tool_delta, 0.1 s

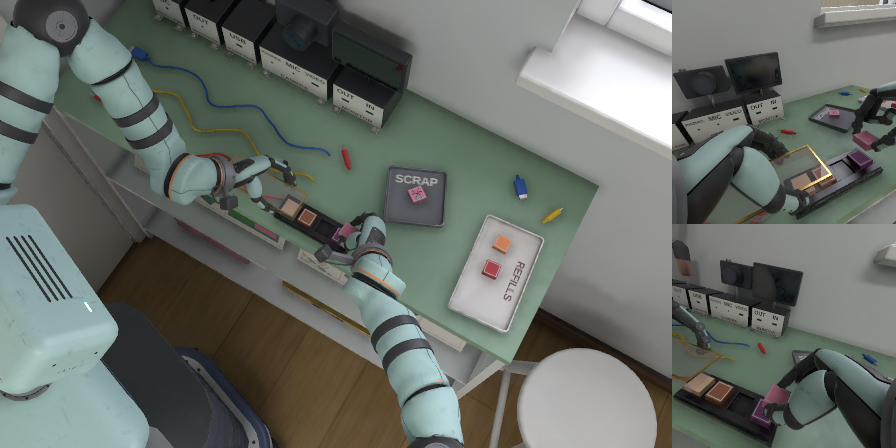R 28 1133 419, -45 84 31, 58 1 82, 12, tips 13 22 104, 13 55 106, 6 38 53. L -91 1126 483, 51 81 -30, -51 0 -86, 45, tips 13 -9 104, 18 -67 105, 4 -67 105. Camera 1989, 0 93 36, 100 0 0

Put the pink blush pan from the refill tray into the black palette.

R521496524503500495488t500512497i502488497m500500500 L500500500500500500485t501480497i500513498m500509498
